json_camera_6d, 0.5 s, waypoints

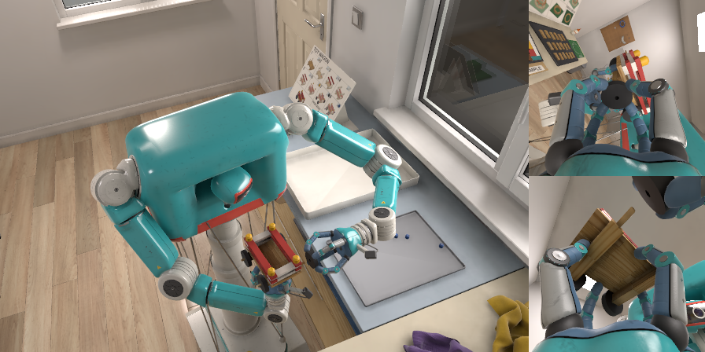R 22 212 1006, -7 -73 -68, -48 -57 67, 93, tips 0 -53 123, 39 0 123, 0 53 123, -41 0 124. L 122 203 1005, -88 36 -32, 13 -45 -88, 38, tips 0 25 122, 25 0 122, 0 -26 122, -26 0 122. Base. Camera 1203, -6 -73 -68
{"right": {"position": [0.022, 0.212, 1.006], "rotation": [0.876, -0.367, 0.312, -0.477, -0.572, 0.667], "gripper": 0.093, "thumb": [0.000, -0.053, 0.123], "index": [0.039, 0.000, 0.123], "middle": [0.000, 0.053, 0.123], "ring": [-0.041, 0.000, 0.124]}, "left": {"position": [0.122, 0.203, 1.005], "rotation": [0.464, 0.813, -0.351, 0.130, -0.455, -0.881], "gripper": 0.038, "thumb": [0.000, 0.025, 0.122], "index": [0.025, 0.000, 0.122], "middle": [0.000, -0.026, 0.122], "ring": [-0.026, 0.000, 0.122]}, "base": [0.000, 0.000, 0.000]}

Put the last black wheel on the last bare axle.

{"right": {"position": [0.021, 0.212, 1.005], "rotation": [0.876, -0.367, 0.312, -0.477, -0.572, 0.667], "gripper": 0.078, "thumb": [0.000, -0.011, 0.113], "index": [-0.010, 0.003, 0.094], "middle": [0.000, -0.002, 0.103], "ring": [0.008, 0.003, 0.095]}, "left": {"position": [0.121, 0.202, 1.006], "rotation": [0.465, 0.813, -0.350, 0.130, -0.454, -0.882], "gripper": 0.023, "thumb": [0.000, 0.013, 0.118], "index": [0.007, 0.000, 0.115], "middle": [0.000, -0.007, 0.115], "ring": [-0.009, 0.000, 0.115]}, "base": [0.000, 0.000, 0.000]}
